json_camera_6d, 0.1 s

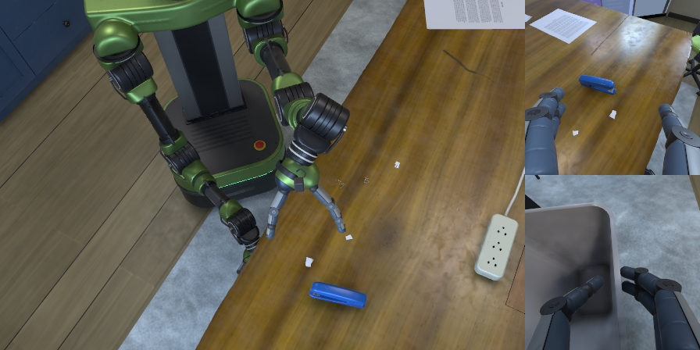R -38 376 1648, -15 89 43, -92 -29 28, 22, tips 0 -21 145, 12 19 146, -12 19 146. L 89 111 987, 16 96 22, -98 13 15, 126, tips 0 75 145, 12 -74 147, -12 -74 147. Camera 1819, -10 -51 -85
{"right": {"position": [-0.038, 0.376, 1.648], "rotation": [-0.371, 0.354, -0.858, -0.916, -0.290, 0.277], "gripper": 0.022, "thumb": [0.000, -0.021, 0.145], "index": [0.012, 0.019, 0.146], "middle": [-0.012, 0.019, 0.146]}, "left": {"position": [0.089, 0.111, 0.987], "rotation": [-0.119, 0.239, -0.964, -0.980, 0.127, 0.153], "gripper": 0.126, "thumb": [0.000, 0.075, 0.145], "index": [0.012, -0.074, 0.147], "middle": [-0.012, -0.074, 0.147]}}

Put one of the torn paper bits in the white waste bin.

{"right": {"position": [-0.038, 0.387, 1.660], "rotation": [-0.371, 0.353, -0.859, -0.917, -0.287, 0.278], "gripper": 0.015, "thumb": [0.000, -0.017, 0.145], "index": [0.012, 0.014, 0.146], "middle": [-0.012, 0.014, 0.146]}, "left": {"position": [0.089, 0.111, 0.987], "rotation": [-0.119, 0.239, -0.964, -0.980, 0.127, 0.153], "gripper": 0.126, "thumb": [0.000, 0.075, 0.145], "index": [0.012, -0.074, 0.147], "middle": [-0.012, -0.074, 0.147]}}
